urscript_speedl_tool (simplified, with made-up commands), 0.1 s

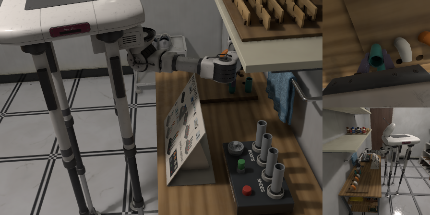R 299 1006 1596, 0 100 0, -2 0 100, 34. Base. Camera 1091, -4 58 81, 100 7 0

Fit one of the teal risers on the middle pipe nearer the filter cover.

speedl(in_tool([-0.002, -0.037, -0.198, 0.00, 0.00, 0.00]), a=5)
rq_move(200)
set_base([0.000, 0.000, 0.00])
